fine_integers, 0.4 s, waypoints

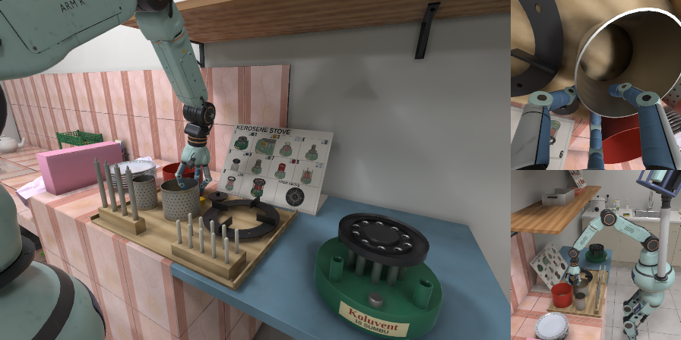R 525 185 92, 1 18 -98, -2 98 18, 43, tips 0 -29 146, 26 14 147, -25 15 147. Base. Camera -50 -365 406, 83 45 -32, 48 -88 1
52476,18479,9247,-251,31224,2797,4295,0,-2947,14640,2590,1449,14692,-2535,1463,14665,0,0,0

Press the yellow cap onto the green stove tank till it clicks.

49300,18209,9206,-3536,31212,2759,4230,0,-2986,14662,2527,1523,14673,-2526,1523,14674,-8,21,-2
